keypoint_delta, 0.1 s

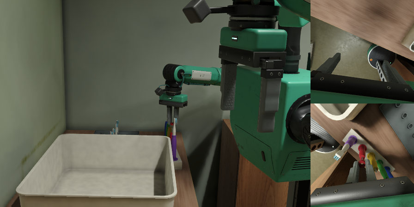R 84 428 1493, 1 100 0, -85 1 53, 17. L 135 133 526, 0 100 0, -23 0 97, 110. Base. Camera 606, 1 23 97, 100 -2 0

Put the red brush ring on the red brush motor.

R500518500495500504505500498 L500500500500500500500500500 B500500500
